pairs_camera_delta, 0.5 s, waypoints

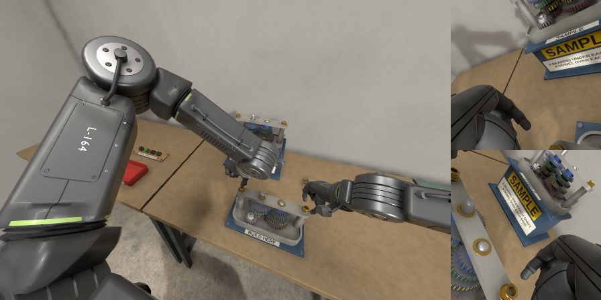R 253 165 454, 1 79 61, -9 -61 79, 17, tips 13 19 105, 13 60 105, 6 37 61, -8 34 53, -19 34 47. L 47 100 513, 0 78 62, 41 57 -71, 19, tips 13 -17 104, 13 -60 105, 5 -37 62, -8 -33 55, -18 -33 50. Base. Camera 577, 0 -79 -62

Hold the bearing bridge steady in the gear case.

R: position x=+0 y=-5 z=-3 rotation rx=+0.0 ry=-37.6 rz=-28.9 thumb thumb_x=+0 thumb_y=+0 thumb_z=+0 index index_x=-1 index_y=+0 index_z=+0 middle middle_x=+0 middle_y=+0 middle_z=+0 ring ring_x=+0 ring_y=+0 ring_z=+2 little little_x=+1 little_y=-1 little_z=+3 | L: position x=+12 y=+7 z=-4 rotation rx=-0.6 ry=-3.0 rz=-2.3 grip=-2 thumb thumb_x=-1 thumb_y=-2 thumb_z=+0 index index_x=+0 index_y=-1 index_z=+0 middle middle_x=+0 middle_y=+0 middle_z=+0 ring ring_x=+0 ring_y=-1 ring_z=+0 little little_x=+1 little_y=+0 little_z=+0 | base forward=+0 left=+0 turn_left=+0.0
